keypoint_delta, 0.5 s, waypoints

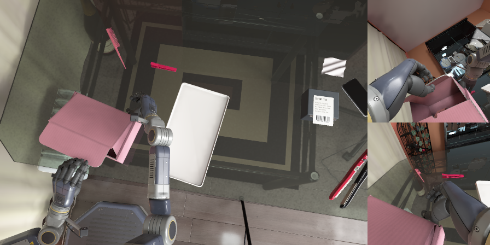R -215 1104 378, -73 64 22, 29 0 96, 34, tips 15 22 125, 21 72 125, 4 71 126, -12 72 121, -27 74 110. L -332 973 121, 37 31 88, -12 95 -29, 17, tips 15 -32 125, 21 -63 126, 4 -63 125, -13 -64 121, -27 -66 109. Base. Camera 1919, -1 96 27, 100 1 0

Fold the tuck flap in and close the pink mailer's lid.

R501500499501500505499500497t500500499i501500500r500500500l500500500 L512504528502484505498516495t500489500i500511500m500509500r500510500l500508500 B500500500
